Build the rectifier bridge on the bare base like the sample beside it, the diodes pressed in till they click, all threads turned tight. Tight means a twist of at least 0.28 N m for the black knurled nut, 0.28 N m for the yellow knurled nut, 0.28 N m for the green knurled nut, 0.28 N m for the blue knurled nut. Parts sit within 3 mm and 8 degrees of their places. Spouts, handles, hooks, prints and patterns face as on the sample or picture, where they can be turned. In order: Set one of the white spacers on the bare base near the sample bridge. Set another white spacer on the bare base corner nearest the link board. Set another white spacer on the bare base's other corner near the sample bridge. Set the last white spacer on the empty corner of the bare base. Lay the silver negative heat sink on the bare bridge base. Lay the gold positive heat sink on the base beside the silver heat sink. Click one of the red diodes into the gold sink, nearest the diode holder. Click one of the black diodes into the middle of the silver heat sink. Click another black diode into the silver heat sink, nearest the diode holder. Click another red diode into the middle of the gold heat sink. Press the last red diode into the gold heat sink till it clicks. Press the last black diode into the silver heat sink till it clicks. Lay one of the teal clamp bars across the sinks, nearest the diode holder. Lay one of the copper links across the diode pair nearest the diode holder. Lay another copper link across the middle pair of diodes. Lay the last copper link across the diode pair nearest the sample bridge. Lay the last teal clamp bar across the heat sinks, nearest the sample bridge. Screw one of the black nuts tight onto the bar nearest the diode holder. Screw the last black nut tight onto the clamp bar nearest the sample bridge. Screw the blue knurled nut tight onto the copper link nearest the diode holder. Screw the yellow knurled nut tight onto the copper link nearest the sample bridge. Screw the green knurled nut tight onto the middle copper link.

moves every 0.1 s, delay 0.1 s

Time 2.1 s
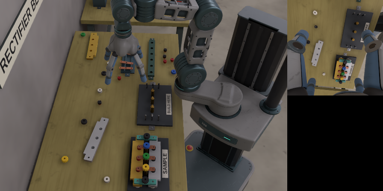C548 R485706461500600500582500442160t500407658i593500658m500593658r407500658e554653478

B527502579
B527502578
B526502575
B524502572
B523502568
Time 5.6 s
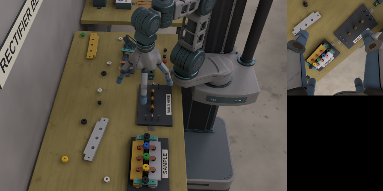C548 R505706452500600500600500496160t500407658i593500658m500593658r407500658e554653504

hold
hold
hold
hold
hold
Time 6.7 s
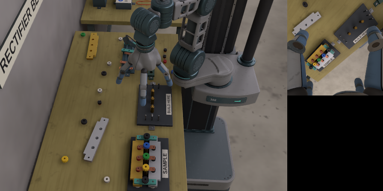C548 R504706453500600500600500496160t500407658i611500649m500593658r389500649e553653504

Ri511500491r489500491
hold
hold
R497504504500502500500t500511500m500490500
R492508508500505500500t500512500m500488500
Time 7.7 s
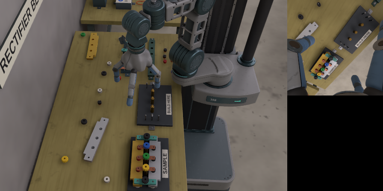C548 R495717463501600500597499476129t500427658i624500638m500575658r376500638e551653507

R474527527500514501500t500511500m500489500
R475527528500514500500t500511500m500489500
R474527528500514500500t500512500m500489500
R474528527500514501500t500512500m500489500
R475528527500515501500t500512500m500488500
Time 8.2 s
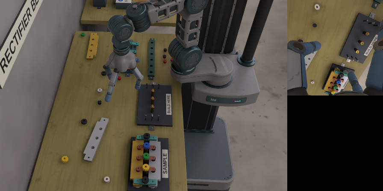C548 R480732478501600500587499451094t500446658i624500638m500559658r376500638e543653507

R475529527500515501500t500512500m500488500
R475531527500514501500t500513500m500488500
R474535527501514501500t500513500m500487500
R474537527501514501500t500513500m500487500
R474535527500514501500t500506500m500487500
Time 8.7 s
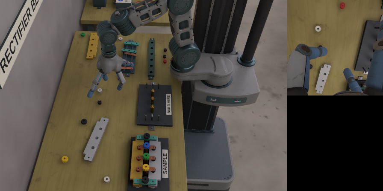C548 R466750493501600500571500429056t500465658i624500638m500541658r376500638e528655508

R475532527500514501500t500502499m500497499
R476526526500514501500t500510496i497500502m500486495r503500502
R478521523500513501500t500502500i501500500m500495500r499500500
R484514517500510501500t500508497i498500502m500485495r502500502
R490509511500507501500t500515493i495500504m500475488r505500504
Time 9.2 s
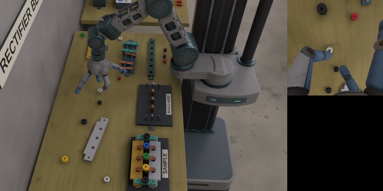C548 R454765506501600500551499414033t500475656i623500639m500527656r377500639e514661512

R495504504t500497502i501500499m500503502r499500499
Rt500491504m500511505
hold
hold
hold
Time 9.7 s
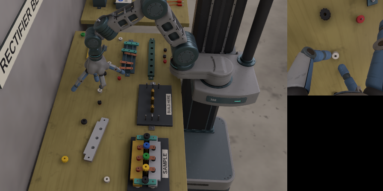C548 R452766508500600500547500412035t500473657i624500638m500526657r376500638e513662512

hold
R500507499
R500514498
R500517498
R500517498501500500500
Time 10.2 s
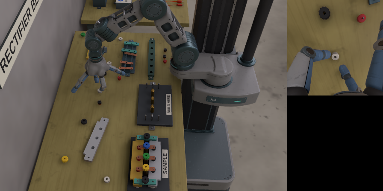C548 R452770508500600500547500412037t500472657i624500638m500528657r376500638e510664512

R500515499
R500512499
R501508500
R500505501
hold
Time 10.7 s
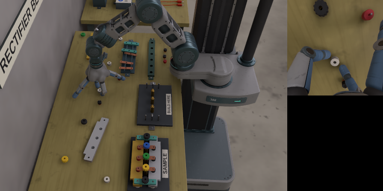C548 R452776507500600501547501412037t500472657i624500638m500528657r376500638e508666511

hold
R500502500t500504500m500496500
R499500500
Rt500505500
Rt500505500m500496500
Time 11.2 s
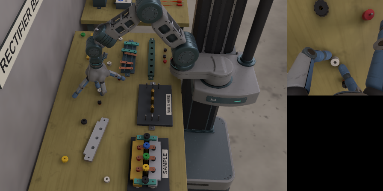C548 R452776507500600501547501412030t500476657i624500638m500525657r376500638e508666511

Rt500504500m500496500
Rt500505500
Rt500505500m500496500
Rt500505500m500496500
Rt500501500m500501500
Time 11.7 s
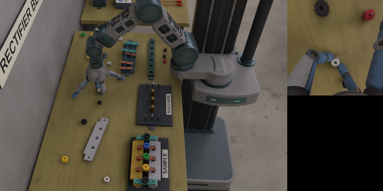C548 R452776507500600501547501412019t500483658i624500638m500521658r376500638e508666511

Rt500503498i499500501m500495497r501500501
Rt500507496i493500506m500489494r507500506
R500500500t500509495m500485493
R500495500i493500506r507500506
R501490499i493500505r507500505
R506484496i493500505r507500505
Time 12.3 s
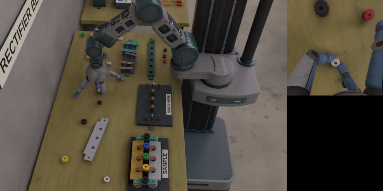C548 R452775507500600501547501412017t500484656i617500644m500520656r383500644e509665511

R512478491i493500505r507500505
R521473482i493500505r507500505
R530472474500500499500i493500505r507500505
R537478469i493500504r507500504
R539485468
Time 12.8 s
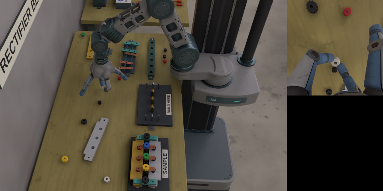C548 R462762498500600501547501412017t500484656i606500652m500520656r394500652e524657507

R540492468
R540496467i497500501r503500501
R540499467i496500502r504500502
R540500467
R540501467i496500502r504500502
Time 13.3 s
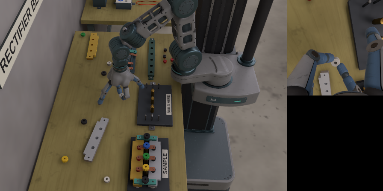C548 R484759481500600501547501412017t500484656i600500655m500520656r400500655e541653501

R539502467e522498495
R537504469
R533505473
R525507480
R516507487
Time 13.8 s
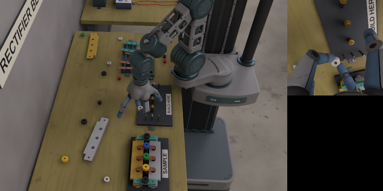C548 R504761465500600501547501412017t500484656i597500656m500520656r403500656e551652498

R507504494
hold
R500500500
hold
hold
R499502502
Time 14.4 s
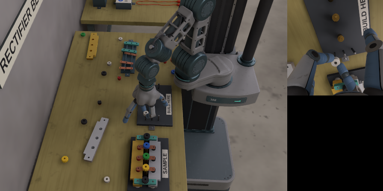C548 R507763462500600501547500412017t500484656i597500656m500520656r403500656e551652497

R499504503
R499504502
R500503501
R501504500
R500506500
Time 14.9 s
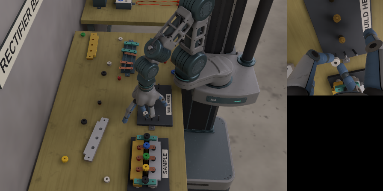C548 R506765463500600500547500412017t500484656i597500656m500520656r403500656e549653496

R500509500
R500512500
R500514500
R500513500
R500510500
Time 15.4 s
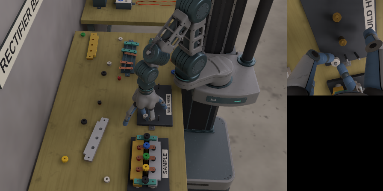C548 R506771463501600501547500412017t500484656i597500656m500520656r403500656e545653492

R500506500
R500503500
hold
hold
hold
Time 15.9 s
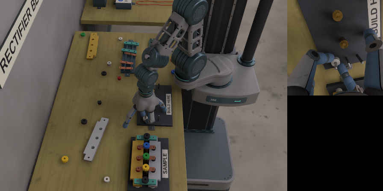C548 R506773463500600501547500412017t500484656i597500656m500520656r403500656e543653491

R500499500t500503499m500493497
R500498500t500500499m500499500
R500495500t500498500m500502500
R500490500t500496500m500504500
R500483501t500487501i508500496m500511500r492500496
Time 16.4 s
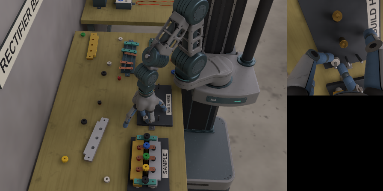C548 R506771463500600501547500412021t500482656i597500656m500522657r403500656e545653493

R500478502500501500500t500485500i515500491m500514500r485500491
R497475505500504500500t500488500i520500487m500509500r480500487
R494474511500507500500i516500489r484500489
R489480522500513500500t500498501i513500491r487500491
R484487532500519500500
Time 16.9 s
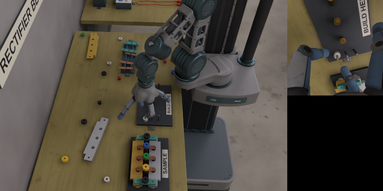C548 R504759467500600500540500408048t500466657i617500644m500534657r383500644e554653501

R481494538500522500500i505500496r495500496
R479498541500523500500
R479499541500523500500
R479500541501523500500i501500499r499500499
R479500541501523500500
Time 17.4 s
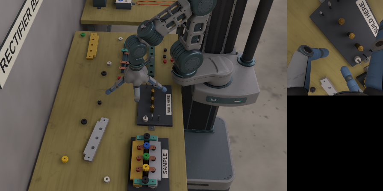C548 R494756488500600500499500400049t500466658i623500639m500534657r377500639e551653506

R479500542500523500500
R479500542500522501500
R480500541500522501500
R480500541501523500500
R479500541501523500500
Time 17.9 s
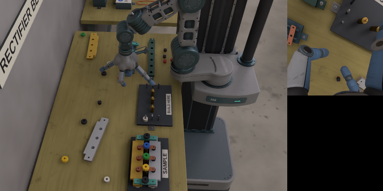C548 R482756510500600500457500409049t500466658i624500638m500534657r376500638e542653511

R479501541500522501500
R479502542500522501500
R479505542500523500500
R479510541501523500500
R479518541501522501500
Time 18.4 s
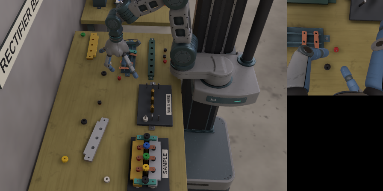C548 R471758533501600500423500436049t500466658i624500638m500534657r376500638e529655520

R480523540500522501500
R481523539500522501500
R482520535501521501500
R487515525501516501500
R492510516500510501500
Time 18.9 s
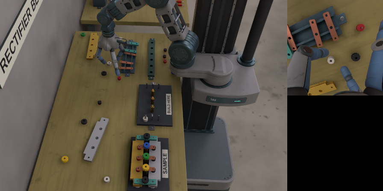C548 R461769553500600500404500471049t500466658i624500638m500534657r376500638e514663531

R496504508500505501500
hold
R500500499
hold
hold
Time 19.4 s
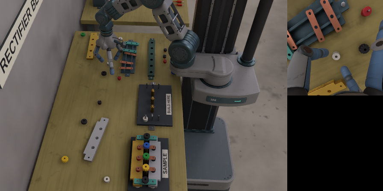C548 R459771556499600500403499478049t500466658i624500638m500534657r376500638e513664533

hold
R501507497500500499500t500506500m500496501
R502513495
R502513496t500506499m500496500
R501508499t500506500m500494500
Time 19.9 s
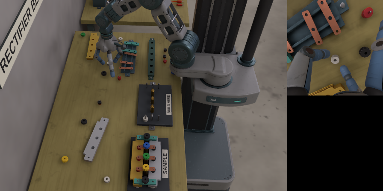C548 R460775555500600500403500478040t500472658i624500638m500530658r376500638e511665533

R500504500t500505500m500494500
Rt500505500m500495500
Rt500505500m500495500
Rt500505500m500495500
Rt500505500m500495500
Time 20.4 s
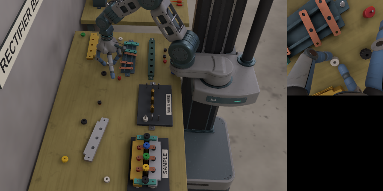C548 R459776555500600500403500478024t500480658i624500638m500523658r376500638e511665533

Rt500505500m500495500
Rt500505500m500495500
Rt500502499m500496498
Rt500505497i498500502m500490495r502500502
R501500500t500508495i494500505m500485492r506500505
R501496500t500509495i493500506m500485492r507500506
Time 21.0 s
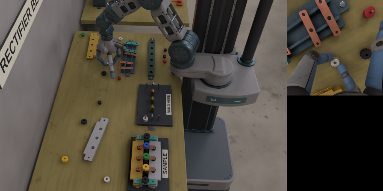C548 R460776555500600500403500478018t500483657i623500639m500520657r377500639e511665533

R501491500t500506497i493500506m500490495r507500506
R504484496500498500500t500503498i493500505m500494497r507500505
R510478491500495500500i493500505r507500505
R519473482500492500500
R527472475500489500500i494500504r506500504
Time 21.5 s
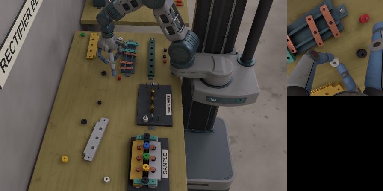C548 R463768552500600500404500473018t500483657i612500648m500520657r388500648e519660528

R532477471500487500500i495500503m500493497r505500503
R535484470500487499500t500505498i495500503m500491496r505500503e538486481
R536491468500487499500t500506497i495500503m500490495r505500503
R536496468500487499500t500507497i494500503m500488495r506500503
R535499467500487499500t500508496i494500503m500487494r506500503
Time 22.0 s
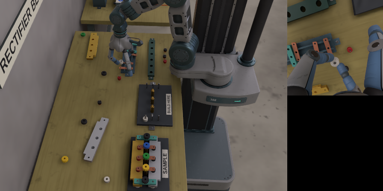C548 R481759536499600501413500451017t500483657i605500652m500519657r395500652e540653517

R534500469499487499500t500509496m500486493r505500502
R527501477499490499500i495500502r505500502
R519501484500493499500
R514501487500495499500
R513501487500495499500t500506498m500491496r501500501e510501480
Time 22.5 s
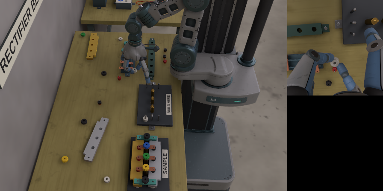C548 R495759524500600501424500436017t500484657i598500655m500519657r402500655e554653511

R514501486500494499500t500503499i501500500m500495498r499500500e506500462
R518502482500493500500i504500499r497500499e506499454
R522504480500491500500t500505498m500493497e509499457
R522505483500492500500t500506497i501500500m500490495r499500499e509499467
R517507487500494499500t500507496m500488494r501500500e506500478
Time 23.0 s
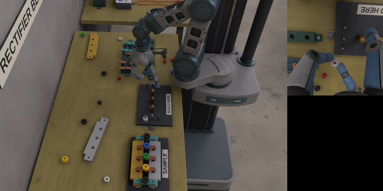C548 R505761514500600500433500426018t500483657i601500655m500520657r400500655e559653490

R509506492501496499500t500506497i499500500m500490495r502500501e502500488
R504503497t500503499i500500499m500494498r501500500
R501500500500500500500i501500499r498500499
Ri503500499r496500498
Rt500504498i503500499m500494497r495500498
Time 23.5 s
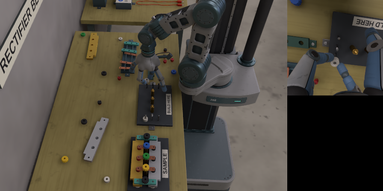C548 R508763512500600500437500422018t500483657i601500654m500519657r401500655e559653487

R500501499
R501503498
R501504498
R500504499i501500499
R500504500e494499498
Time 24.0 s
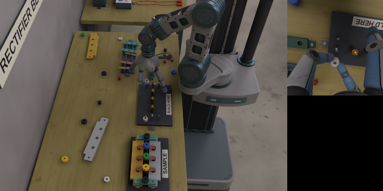C548 R508764511500600500437500422018t500483657i603500653m500520657r396500653e559653487

R500505501
R500507500
R500511500
R501513500
R500513500
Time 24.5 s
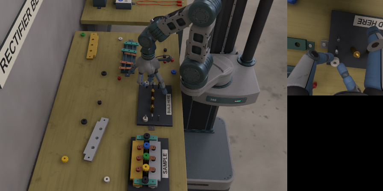C548 R509768511500600500437500422018t500483657i604500653m500520657r396500653e554652489

R500511500e490502501
R500508500e493503499
R500505500
hold
hold
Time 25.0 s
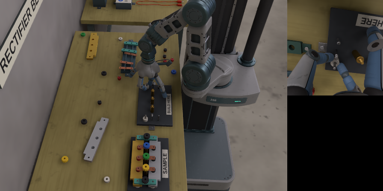C548 R508773511500600500437500422018t500483657i604500653m500520657r396500653e551653489

hold
R500499500t500502500m500497499
R500498500t500501500m500501500
R500495500t500498500m500502500
R500490500t500496500m500504500
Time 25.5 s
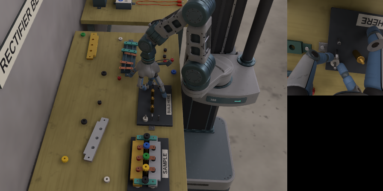C548 R509772511500600500437500422020t500482658i604500653m500521657r396500653e552653489

R500484500t500487500i506500497m500510500r494500497
R500479499t500485500i512500492m500512500r487500492e516500486
R498474494500501500500i514500490r487500491
R497473486500502500500i512500491
R491480477500503500500i509500493r494500495
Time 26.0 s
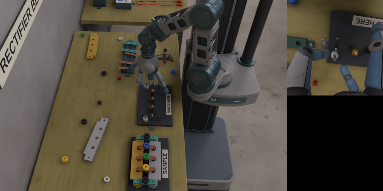C548 R508761509500600500436500423047t500467657i616500645m500533657r384500645e561653482

R488488466500504499500i506500495r494500495
R487494458500505499500r495500495
R486497456500506500500i502500498r496500496
R485499456499506501500
R485500456499505501500
